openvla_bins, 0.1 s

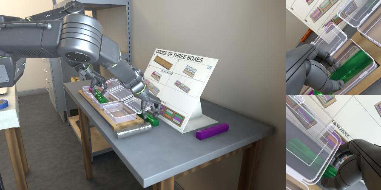R 32 83 886, 0 95 32, 87 -15 46, 34, tips 13 15 105, 20 62 106, 5 59 106, -8 34 55, -18 33 50. L -211 -9 1033, -7 92 38, -88 12 -46, 22, tips 12 -20 104, 19 -54 105, 5 -54 106, -8 -35 47, -18 -35 43. Base. Camera 391, -1 -95 -32

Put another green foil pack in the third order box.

128 128 128 128 128 128 78 128 129 128 128 126 128 128 127 128 128 128 128 128 128 128 128 130 130 124 129 126 24 128 128 128 128 128 128 128 128 128 128 128 128 128 128 128 128 128 128
